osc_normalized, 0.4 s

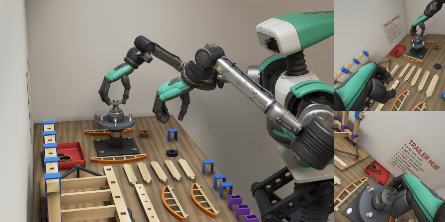R 667 -108 1041, 3 1 -100, 94 34 3, 39, tips 16 20 124, 21 73 125, 4 74 125, -12 68 122, -28 70 109. L 469 263 1115, -7 -25 -97, -97 25 0, 22, tips 15 -28 125, 21 -65 126, 4 -65 125, -13 -66 122, -27 -68 109. Base. Camera 497 1538 1541, -1 -95 -31, -100 0 2

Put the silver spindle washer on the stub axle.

[-0.011, 0.015, -0.006, 0.000, 0.000, 0.000, 0.50, 0.000, 0.000, 0.000, 0.000, 0.000, 0.000, 0.000, 0.000, 0.000, 0.000, 0.000, 0.000, 0.000, 0.000, 0.000, 0.000, 0.000, 0.000, 0.000, 0.000, 0.000, 0.53, 0.000, 0.000, 0.000, 0.000, 0.000, 0.000, 0.000, 0.000, 0.000, 0.000, 0.000, 0.000, 0.000, 0.000, 0.000, 0.000, 0.000, 0.000]
